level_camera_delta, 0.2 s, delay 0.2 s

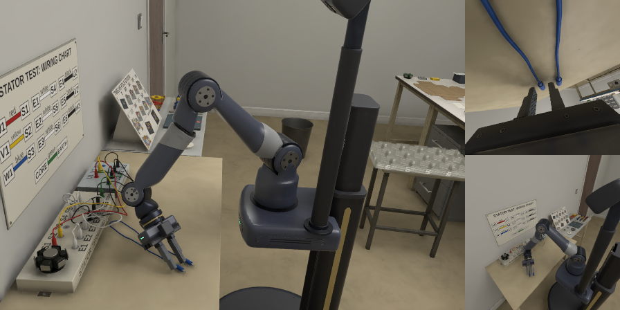R -99 772 935, 57 71 -42, 60 0 80, 26. Base. Camera 794, 3 42 91, 100 -7 0

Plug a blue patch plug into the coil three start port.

R502510500500500501474 B500500500
